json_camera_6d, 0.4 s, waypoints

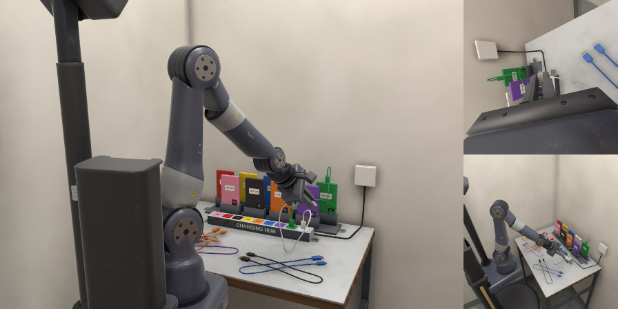R 235 139 1274, 60 56 57, -18 79 -59, 12. Base. Camera 590, -1 -97 -22
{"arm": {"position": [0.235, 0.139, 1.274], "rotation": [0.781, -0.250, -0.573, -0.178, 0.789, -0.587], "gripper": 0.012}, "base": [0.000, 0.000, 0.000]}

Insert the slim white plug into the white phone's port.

{"arm": {"position": [0.191, 0.095, 1.299], "rotation": [0.645, 0.170, -0.745, -0.530, 0.802, -0.276], "gripper": 0.000}, "base": [0.000, 0.000, 0.000]}
